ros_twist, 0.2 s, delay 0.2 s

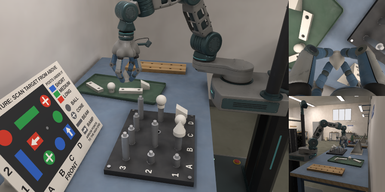R 550 253 154, 5 2 -100, 22 97 3, 34, tips 0 -26 157, 26 0 157, 0 27 157, -27 0 157. Base. Camera 296 1174 571, 16 -87 -47, -98 -19 0

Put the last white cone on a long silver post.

twist: {linear: {x: -0.143, y: 0.168, z: 0.003}, angular: {x: -0.01, y: 0.01, z: 0.19}}
gripper: {position: 0.019}
thumb: {thumb_x: 0.000, thumb_y: 0.000, thumb_z: 0.000}
index: {index_x: 0.000, index_y: 0.000, index_z: 0.000}
middle: {middle_x: 0.000, middle_y: 0.000, middle_z: 0.000}
ring: {ring_x: 0.000, ring_y: 0.000, ring_z: 0.000}
cmd_vel: {linear: {x: 0.000, y: 0.000}, angular: {z: 0.00}}
